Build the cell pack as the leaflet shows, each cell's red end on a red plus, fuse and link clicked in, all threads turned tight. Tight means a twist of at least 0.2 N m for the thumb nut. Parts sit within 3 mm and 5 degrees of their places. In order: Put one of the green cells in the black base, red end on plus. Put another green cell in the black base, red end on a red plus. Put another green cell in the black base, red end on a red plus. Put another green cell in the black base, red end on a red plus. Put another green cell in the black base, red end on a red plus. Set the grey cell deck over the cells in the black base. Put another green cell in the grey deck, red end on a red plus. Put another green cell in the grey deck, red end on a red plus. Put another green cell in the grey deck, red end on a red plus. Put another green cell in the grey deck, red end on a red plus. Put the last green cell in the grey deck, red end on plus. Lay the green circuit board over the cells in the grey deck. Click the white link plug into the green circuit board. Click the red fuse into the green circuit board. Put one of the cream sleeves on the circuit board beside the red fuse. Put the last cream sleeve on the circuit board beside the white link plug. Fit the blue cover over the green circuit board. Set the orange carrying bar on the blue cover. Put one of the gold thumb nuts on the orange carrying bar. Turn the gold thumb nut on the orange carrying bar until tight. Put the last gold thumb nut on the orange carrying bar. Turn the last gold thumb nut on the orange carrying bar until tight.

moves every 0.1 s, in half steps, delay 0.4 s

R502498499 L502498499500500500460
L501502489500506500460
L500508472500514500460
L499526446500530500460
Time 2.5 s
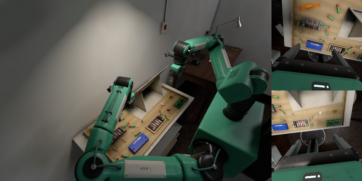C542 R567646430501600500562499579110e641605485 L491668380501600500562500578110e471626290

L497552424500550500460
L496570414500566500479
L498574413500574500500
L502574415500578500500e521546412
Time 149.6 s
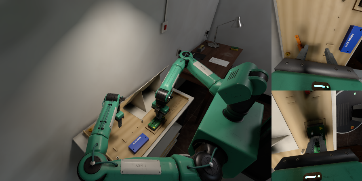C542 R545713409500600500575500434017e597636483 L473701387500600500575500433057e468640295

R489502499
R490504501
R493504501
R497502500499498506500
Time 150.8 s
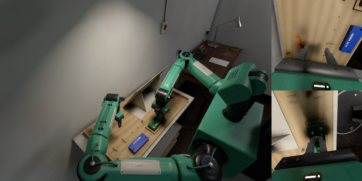C542 R545713409499600500577501436017e597636484 L473701387500600500575500434057e468640294

hold
R501504504
R499504506
R501504507
R499504508
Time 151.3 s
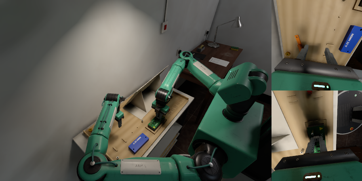C542 R545713409500600500577500437017e597636484 L473701387500600500575500433057e468640294

hold
R499504511
R499504514
R499506514
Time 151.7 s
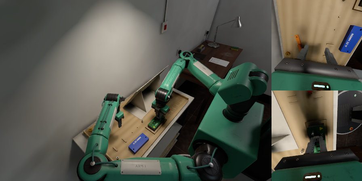C542 R545713409500600500577500437017e598637484 L473701387500600500575500433057e468640294

R501506510504502502500
R501504507504504502500
R501504502504504502500
R502504499504504502500
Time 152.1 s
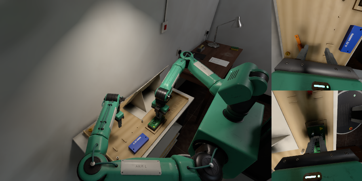C542 R545713410500600499577499436017e599637484 L473701387500600500575500433057e468640295

R502504496501504502500
R503504495
hold
hold
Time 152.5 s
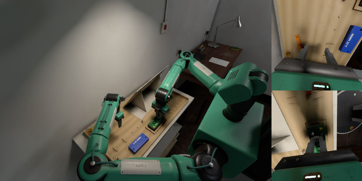C542 R545713410500600500576500435017e598637484 L473701387500600500575500433057e468640295

hold
R504504499
hold
hold
R503498500
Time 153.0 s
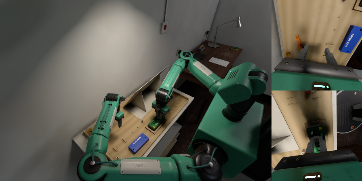C542 R545713409499600500575501433017e598636484 L473701387500600500575500433057e468640295

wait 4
R504496499
R504496499500498497500
R504500499
R503508500
R503508500
R503498500
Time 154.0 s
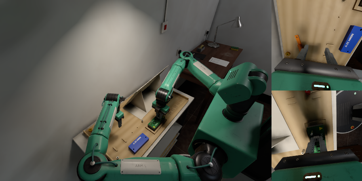C542 R546713409499600500575501433017e598636484 L473701387500600500575500433057e468640294

hold
hold
hold
hold
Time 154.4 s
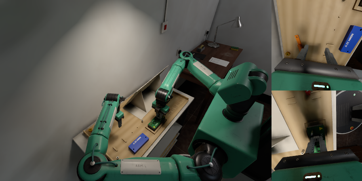C542 R546713409500600500575500434017e598637484 L473701387500600500575500433057e468640294

hold
R503506500
R502510499
R502514499
R502518499
R503520500
R503524500
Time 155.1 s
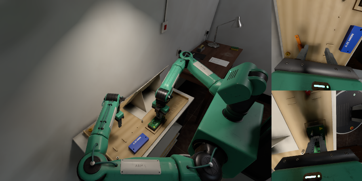C542 R546713409500600500575500434017e598637484 L473701387500600500575500433057e468640294

hold
hold
R503518500
R503512500
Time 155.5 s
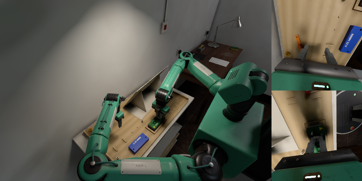C542 R546713409500600501575500434017e597637484 L473701387500600500575500433057e468640295

R503508500
R503504500
R503502500
hold
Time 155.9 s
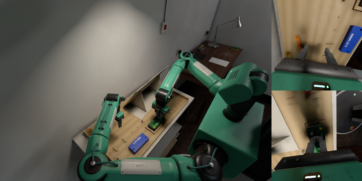C542 R546713409500600500575500434017e597637484 L473701387500600500575500433057e468640295

hold
R503502500500500500512
hold
hold
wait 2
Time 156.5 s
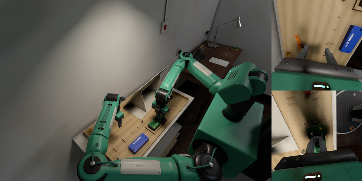C542 R546713409500600500575500434017e598637484 L473701387500600500575500433057e468640294

hold
R503474500498488501503
R505448503497474500500
R513434515496460498500
R520436530493448498500
R530462548490438498500
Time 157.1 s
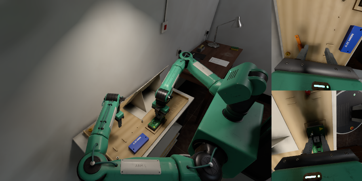C542 R546714410501600500575500434029e598637484 L473701387500600500575500433057e468640294

R538496565490434498500e579522536
R547526572490426501500e592538538
R554540575488420502500e596550534
R561550574487418503500e602554529
